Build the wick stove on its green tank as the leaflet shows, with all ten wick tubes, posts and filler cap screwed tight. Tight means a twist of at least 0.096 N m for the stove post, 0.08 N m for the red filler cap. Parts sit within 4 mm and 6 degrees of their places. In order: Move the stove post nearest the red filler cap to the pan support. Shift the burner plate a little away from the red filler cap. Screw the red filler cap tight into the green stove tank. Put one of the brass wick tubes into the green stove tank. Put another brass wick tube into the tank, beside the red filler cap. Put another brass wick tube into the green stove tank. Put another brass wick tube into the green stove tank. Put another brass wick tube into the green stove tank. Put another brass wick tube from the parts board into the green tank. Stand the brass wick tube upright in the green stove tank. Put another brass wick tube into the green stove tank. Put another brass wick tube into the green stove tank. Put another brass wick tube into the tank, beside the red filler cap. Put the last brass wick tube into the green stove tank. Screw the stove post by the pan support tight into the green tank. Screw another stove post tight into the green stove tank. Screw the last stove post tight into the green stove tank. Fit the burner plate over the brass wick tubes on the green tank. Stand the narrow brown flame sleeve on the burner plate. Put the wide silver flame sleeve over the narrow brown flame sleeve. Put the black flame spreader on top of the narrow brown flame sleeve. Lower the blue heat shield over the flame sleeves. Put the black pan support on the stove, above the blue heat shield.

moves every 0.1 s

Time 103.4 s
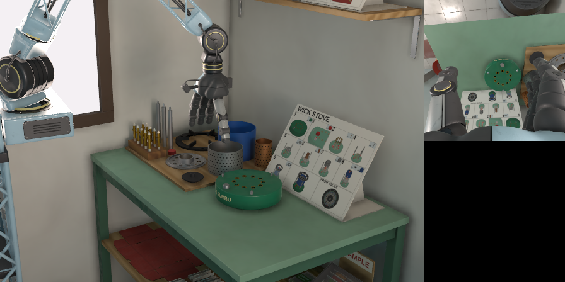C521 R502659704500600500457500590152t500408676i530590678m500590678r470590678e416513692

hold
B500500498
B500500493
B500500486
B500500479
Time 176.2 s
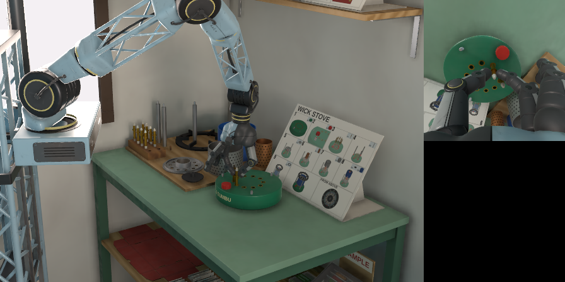C521 R523706729495600503412494546008t500482675i530596676m500514678r470595677e491552657

Rt500497500m500503500
Rt500496500
Rt500497500
Ri500512494m500503500r500512493
Ri500520488r500517491
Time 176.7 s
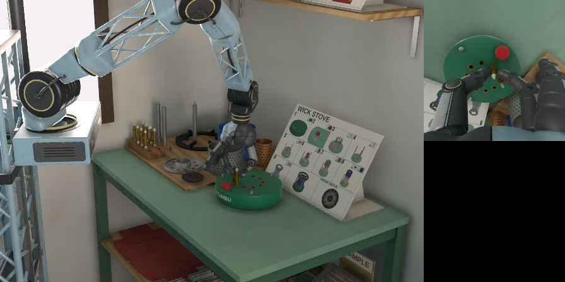C521 R523706730495600503412494546015t500479675i530599675m500517678r470597675e491552657

R500494500i500520487r500523486
R500485500i500515489r500517488e494493494
R498472502i500510492m500501500r500510492e489486492
R496460505i500506494r500505496e483479493
R489458514500498500500i500503497
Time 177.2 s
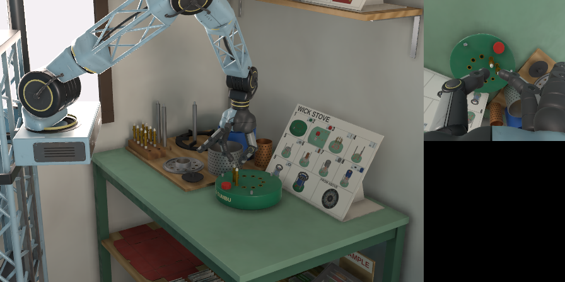C521 R522692731495600503411495546017t500478675i530621661m500519678r470620661e486546654

R480464526500496500500i500504496r500505496
R473475536499494501500i500505496r500503497
R469486541499493501500r500502498
R467494543500493501500r500503497
R467499544500494500500
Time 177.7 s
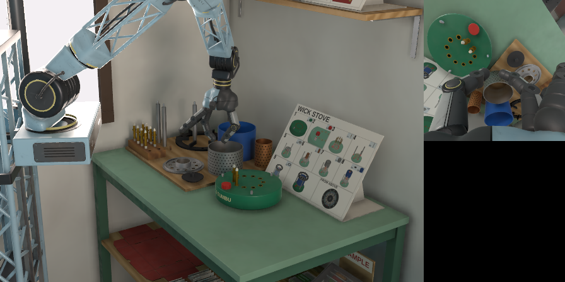C521 R506682751495600502407494535018t500478675i530624657m500519678r470622659e481538665

R467502544500494500500e505503531
R467503544501493500500
R467503542501493501500
R466502543500493501500
R467502544500493500500
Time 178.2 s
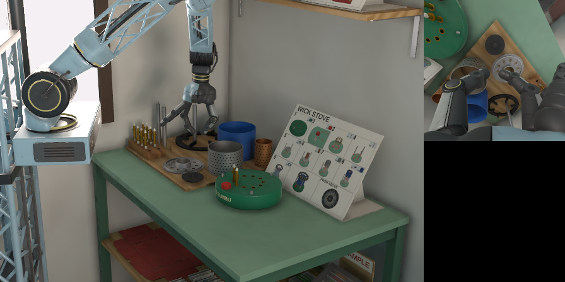C521 R487684775494600501403494523018t500478675i530625657m500519678r470622659e483540684

R467503544501493500500
R467503543501493500500
R467503543500494500500
R467503544500494500500e499512538
R467503543501493500500e499514537
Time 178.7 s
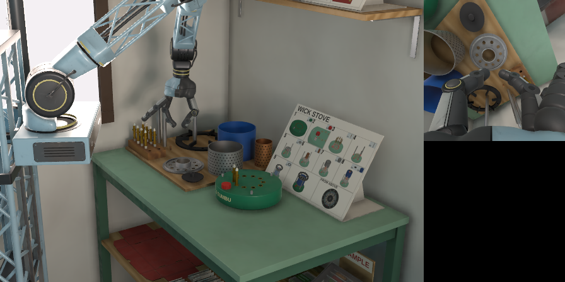C521 R469686798494600500401494511018t500478675i530625657m500519678r470622659e482545705

R467503543501493500500
R466502543501493500500
R466503544500493500500
R468503543500493500500
R470506539501494500500
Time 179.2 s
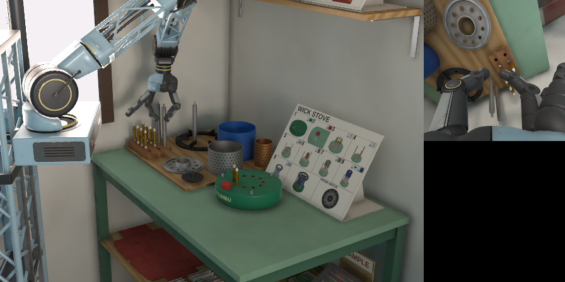C521 R451688822494600499400494498018t500478675i530625657m500519678r470622659e477552727

R474510533501495500500e494518530
R482515523501497500500
R492517511501498500500
R498513503
hold
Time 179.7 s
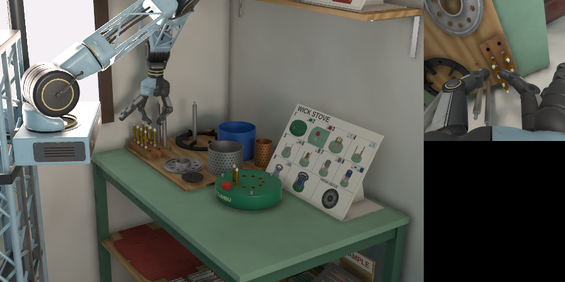C521 R444695830494600499400494494018t500478675i530625657m500519678r470622659e475560738

R500501499
hold
hold
hold
R500506500
R500512500
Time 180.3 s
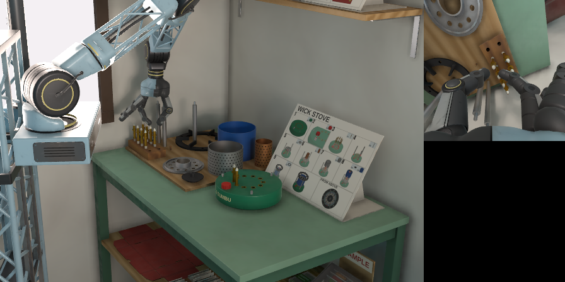C521 R444696830494600500400494494018t500478675i530625657m500519678r470622659e475561739

R500517499
R500518499m500499500r500502498
R499517499t500504500m500496500
R499514500
R500508500m500496500r500503497
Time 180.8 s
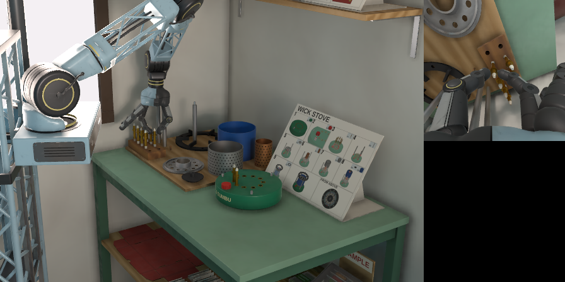C521 R444705830494600499400494494013t500481675i530625657m500517678r470621660e476566742

Rt500504500m500496500
hold
R500498500i500499501m500496499r500503497
R500490500t500504498i500496504m500491496r500499500
R500480500t500507497i500493506m500487494r500496504
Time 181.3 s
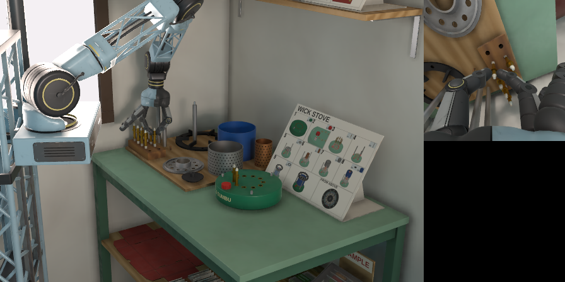C521 R445704830494600500400494494007t500483675i530624658m500513678r470619662e476565742

R501469498500501500500i500492507m500489495r500494505e499484487
R503463494500503500500t500507498i500492506m500489496r500494504e500480482
R514467482500508500500i500492506r500494504e501475473
R523475470500513500500i500492506r500494504
R530483461499516501500t500507497i500492505r500493505
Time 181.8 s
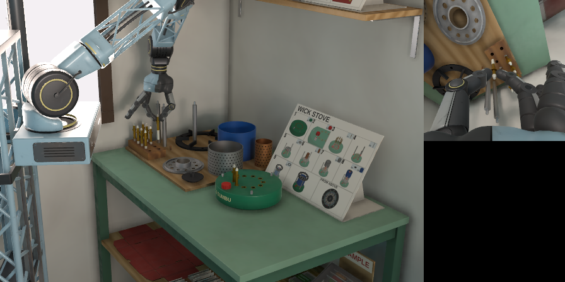C521 R450688823495600501400495505005t500484675i530612668m500513677r470610669e476553729

R532486459499518501500r500493504
R533488458499519500500i500497502r500497502
R533488458500519500500i500495503
R533488457500518500500r500498501
R533488457499518501500i500498501r500499500e499482461
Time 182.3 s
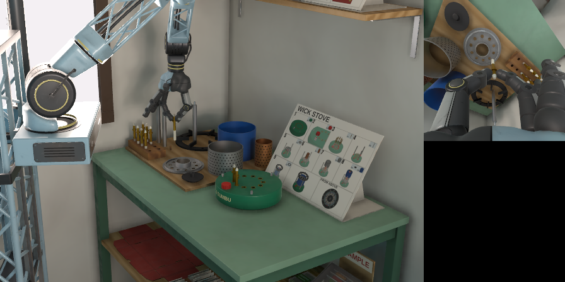C521 R466681803495600503407494536005t500484675i530604673m500513677r470605672e476539708

R533488458499518501500i500499500r500499500e498484462
R533489459500519500500i500499500r500498501e495484464
R533488458500519500500i500498501r500496502
R532488458499518500500i500496502r500496502
R533489458499518500500
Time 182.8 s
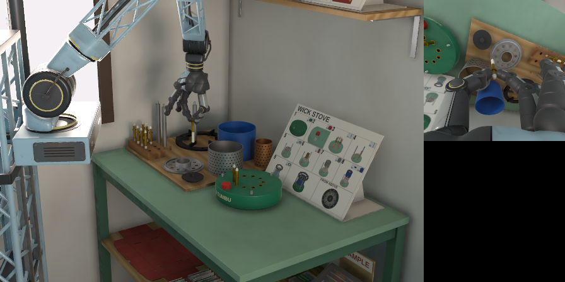C521 R486674778496600505427494568005t500484675i530600674m500513677r470600674e473530688

R533488458499519500500r500497501
R533488457499519500500
R532488458500518500500i500498500r500497501
R532489458500518500500
R533489458499518500500i500498501r500498501
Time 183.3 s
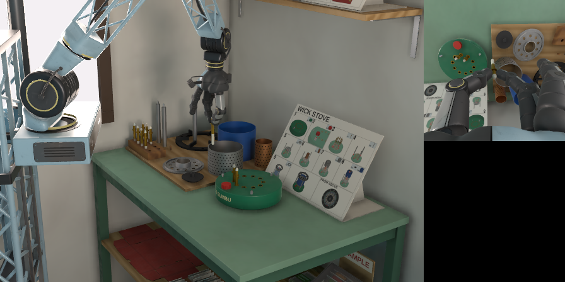C521 R504668755497600506455494589005t500484675i530596676m500513677r470596676e466523673

R533490458499519500500
R533493458500519500500e494497479
R532501459500518500500e500501481
R530510461500517500500e505505486
R524518470499513500500e509509492
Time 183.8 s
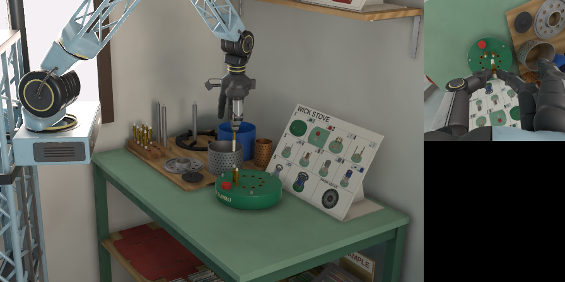C521 R522667733499600506488493599005t500484675i530595676m500513677r470595676e465523662

R517524478499510500500e513511497
R512529485499507499500e515513501
R508532490500504499500e517514503
R505534494500502499500e517515505
R503533496500502499500
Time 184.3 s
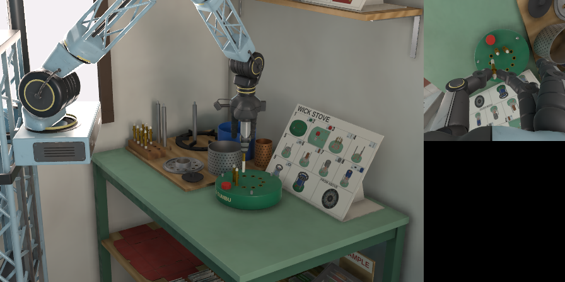C521 R529683725500600506501494600005t500484675i530595677m500513677r470595676e474530662

R501528498
R500521499
R499511500
hold
hold
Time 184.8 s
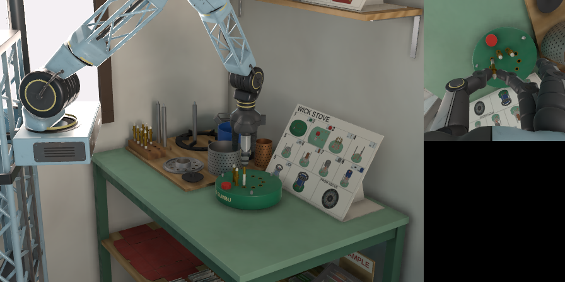C521 R529692725500600506501494600005t500484675i530595677m500513677r470595676e479535664

hold
R500500500
R500502500
R500505500
R501507500
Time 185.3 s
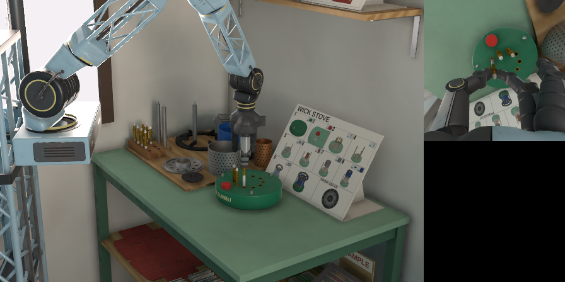C521 R529693725500600506501494600005t500484675i530595677m500513677r470595676e479536665

R501508500
R500511500
R499516500
R499518499
R500518499
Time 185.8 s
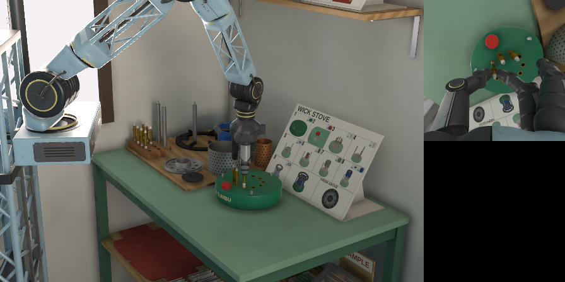C521 R529701724500600506501494600005t500484675i530595677m500513677r470595676e483539667

R500515499t500503499m500494498
R500511500t500499500m500499500
R500506501m500501500
hold
Rt500499500m500501500
Rm500501500
Rt500496500m500503500
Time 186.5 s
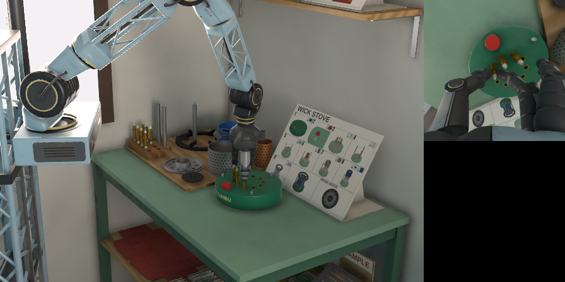C521 R529706724500600506501494600009t500482675i530595677m500515678r470595676e485542669

Rt500496500m500504500
Rm500502500
Rt500499500i500514492m500502500r500515492
R500497500i500517491r500517491
R500489500i500517490r500520487
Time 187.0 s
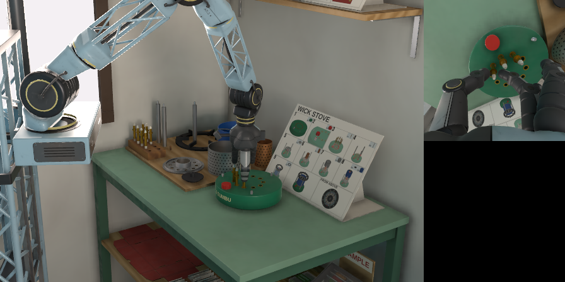C521 R529705724500600506501494600016t500479675i530606671m500518678r470606671e485542668

R499477501t500499500i500515489m500501500r500515489
R497463504500499500500i500511492r500512490
R491457510500497501500i500510492r500508494
R482461523500493501500r500505496
R474470534500490500500e485484509
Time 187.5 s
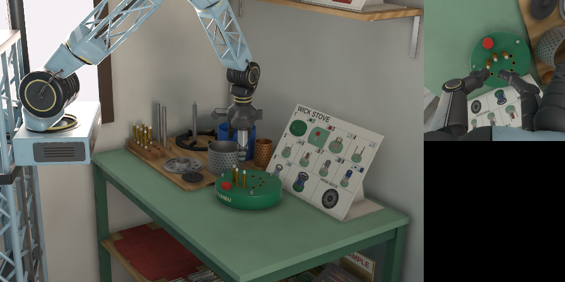C521 R525687729500600506496494600018t500478675i530624658m500519678r470625657e475532666

R469482542500488500500
R467492544500487501500r500502498
R467498544500487501500
R466501544500487500500
R465502544500487500500
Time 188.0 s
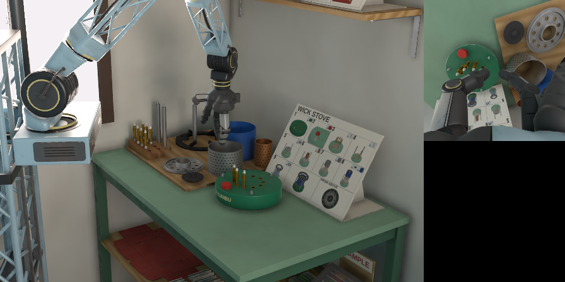C521 R507683752499600506473494596018t500478675i530625657m500519678r470622659e472528678

R465502545500487501500
R466502545500487501500
R466502545500487500500
R466503544501487500500e503509528
R465503544501487500500e503511528
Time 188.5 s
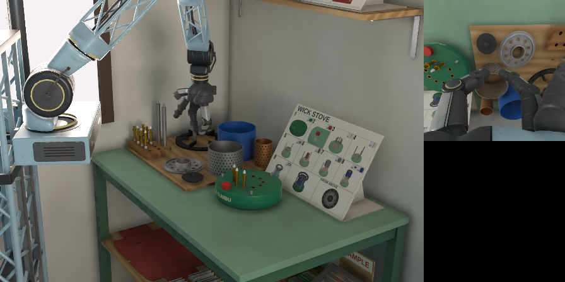C521 R490684774497600504452495588018t500478675i530625657m500519678r470622659e473531695

R466503544500486500500
R466502544500486500500
R466502545501487500500
R466502544501487500500
R465503544500487500500
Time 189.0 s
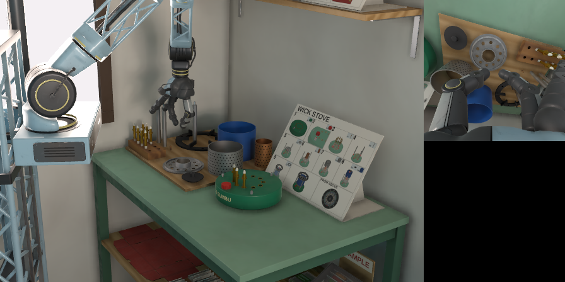C521 R469685800496600504430495571018t500478675i530625657m500519678r470622659e472538713

R466503544500487500500
R466502544501487500500
R466502544501487500500e497519533
R465503544501487500500
R467505543501488500500
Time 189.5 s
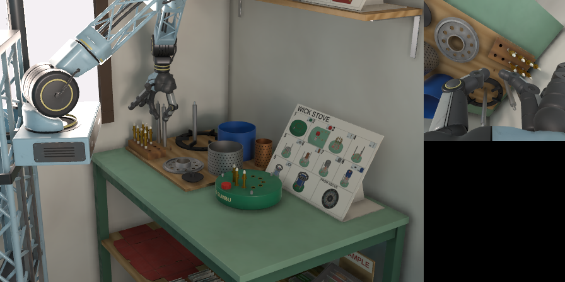C521 R450687824495600502414495551018t500478675i530625657m500519678r470622659e470547732

R471508537501489500500
R477512529500491500500
R487516516500495500500
R495516507
R499509501
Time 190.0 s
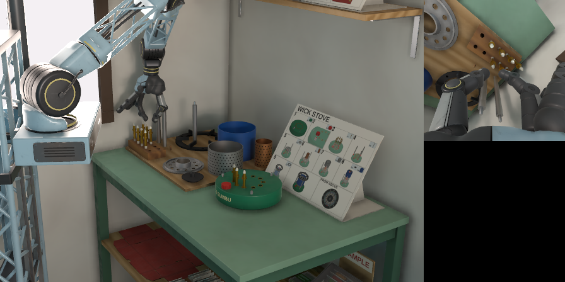C521 R440694837495600501408495540018t500478675i530625657m500519678r470622659e467557746

hold
R500500499
hold
hold
R500505499
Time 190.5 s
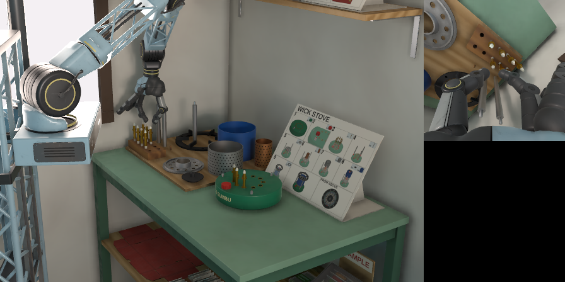C521 R440695837495600502408495540018t500478675i530625657m500519678r470622659e467557746

R500512499
R500517499
R500518500t500501500m500498500r500502498
R500516499501500500500t500504500m500495500
R500513499
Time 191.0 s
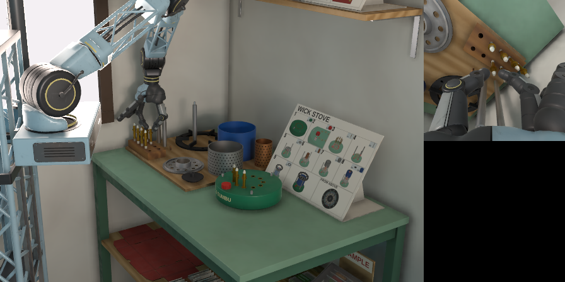C521 R440703837495600502408494540015t500479675i530625657m500518678r470622660e467561749

R500507499t500504500m500495500r500503497
R500502500t500504500
Rt500501500m500498499
R500498499t500503499i500499501m500494497r500502498
R500491500t500506497i500494505m500489495r500498502
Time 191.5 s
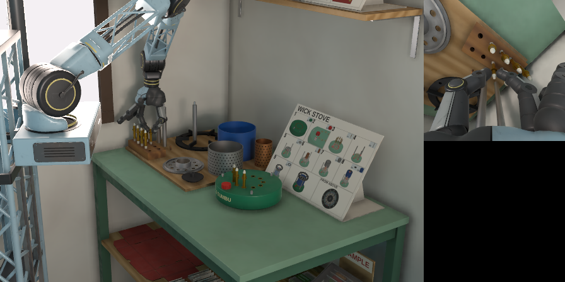C521 R440705837495600503408494540007t500483676i530624657m500513678r470621661e467562749

R500482500t500507497i500491508m500488495r500494505e502493492
R501470498t500507497i500492507r500492506
R504464494i500492506r500492506
R513467484500502500500i500492506r500494504
R523477472499504500500r500494504
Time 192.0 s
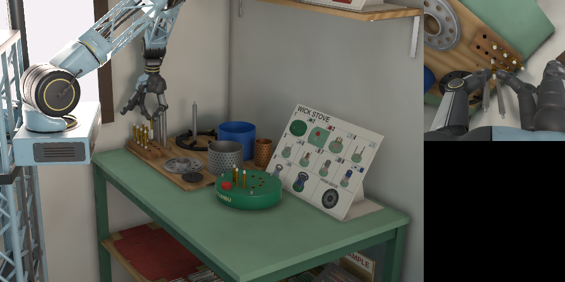C521 R442690834495600503409494541005t500484675i530610669m500512677r470611668e468553741

R531485464499505501500
R533489461500505501500i500499500r500494503
R534491460500505500500
R534492459499506500500i500499500r500496502e511486462
R533492459499506500500i500495503r500494503
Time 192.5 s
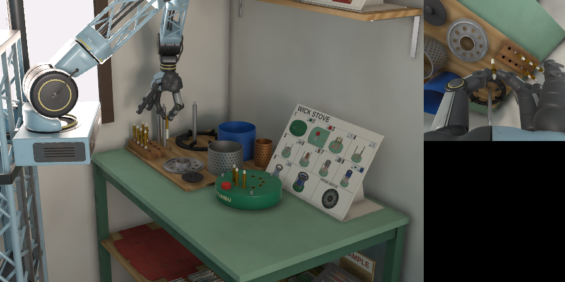C521 R460684813495600503413494550005t500484675i530607670m500512677r470603672e473543721

R534492459499506500500i500493504r500494503
R534492460500505500500
R534492460500505501500i500496502r500496502
R534492459499506501500
R534492459499506500500i500497501r500497501
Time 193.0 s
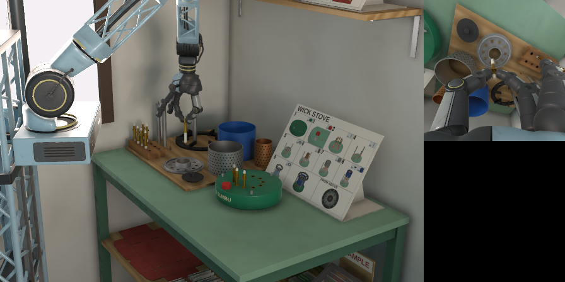C521 R479680791495600504419493559005t500484675i530600674m500512677r470596676e476536700

R533491460499505500500
R533492460500505500500i500497501m500489496e501494464
R534492460500506500500i500497501e500495465
R534492459499506500500e499495467
R534491460499506500500e498495469
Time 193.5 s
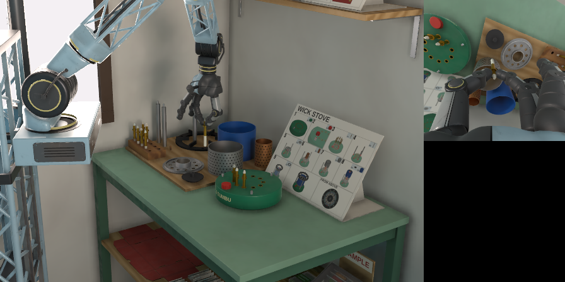C521 R497675770495600504426493567005t500484675i530595676m500512677r470594676e476532681

R534492460499506500500e497496469
R534492460500505500500e497497470
R533492460500505500500e497498471
R533492459499506499500e497499473
R534493459499506499500e497501474
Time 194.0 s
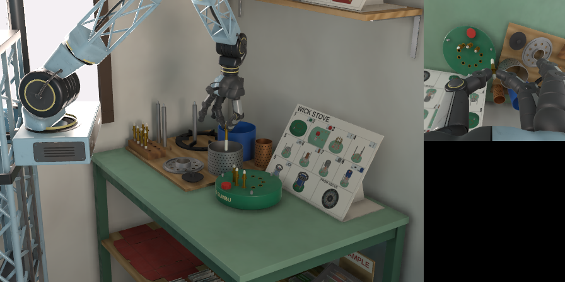C521 R516671748496600505433494574005t500484675i530595676m500512677r470594676e475531664

R535497460500505500500e500503476
R533503461500505500500e503506479
R529510465499505500500e506510483
R523517471499504500500
R518523479500503499500
